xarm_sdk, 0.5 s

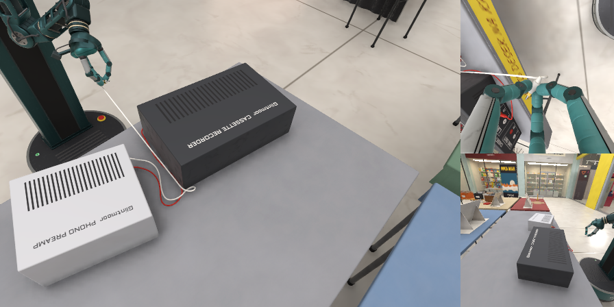R 417 82 882, 42 0 -91, -58 77 -27, 5, tips 0 -18 152, 6 4 148, -6 3 148. Base. Camera 1281 -255 1563, -38 48 -79, 73 68 6
arm.set_servo_cartesian([417.5, 82.5, 882.0, -163.6, 18.8, -137.7])
arm.set_gripper_position(26)
arm.move_thumb(0.0, -17.6, 152.3)
arm.move_index(6.3, 3.6, 148.4)
arm.move_middle(-6.0, 3.5, 148.5)
base.move(0.0, 0.0, 0.0)

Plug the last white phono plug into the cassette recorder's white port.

arm.set_servo_cartesian([390.4, 83.1, 881.7, -163.0, 19.0, -136.6])
arm.set_gripper_position(173)
arm.move_thumb(0.0, 17.8, 129.1)
arm.move_index(-22.2, -13.1, 119.6)
arm.move_middle(22.4, -13.2, 119.9)
